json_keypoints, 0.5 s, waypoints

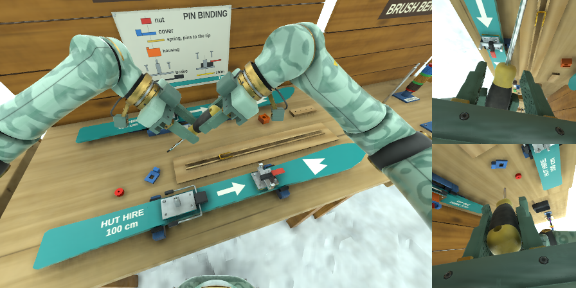R 441 23 257, -1 71 -71, -100 0 1, 33. L 440 55 231, 0 -65 -76, 100 2 -1, 46. Base. Head 0 49. Camera 154 0 507, 66 0 -75, 0 -100 0
{"right": {"points": [442.1, -61.4, 342.2, 467.9, 23.5, 257.2, 415.0, 23.4, 257.5]}, "left": {"points": [439.6, 133.1, 322.1, 473.4, 55.1, 231.1, 407.0, 54.1, 231.6]}, "base": [0.0, 0.0, 0.000], "head": [0.001, 0.850]}

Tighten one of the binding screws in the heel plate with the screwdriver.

{"right": {"points": [442.0, -61.5, 342.3, 451.4, 23.4, 257.5, 431.4, 23.4, 257.6]}, "left": {"points": [439.4, 177.9, 354.7, 473.5, 104.1, 260.4, 407.1, 102.9, 260.7]}}
